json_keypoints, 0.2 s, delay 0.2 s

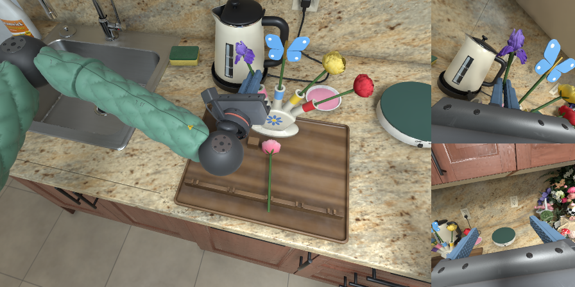R 537 -553 353, 100 2 -7, 3 -100 7, 110. L 743 -85 186, 100 -2 5, -4 -93 37, 5. Camera 296 -197 631, 48 25 -84, 36 -93 -7
{"right": {"points": [417.1, -555.4, 361.5, 535.0, -487.9, 348.6, 538.5, -617.5, 357.2]}, "left": {"points": [623.6, -82.7, 180.4, 742.9, -96.7, 191.2, 743.9, -73.2, 181.8]}}

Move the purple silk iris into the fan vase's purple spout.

{"left": {"points": [622.3, -76.2, 197.4, 741.7, -90.9, 208.5, 742.6, -65.7, 198.4]}}
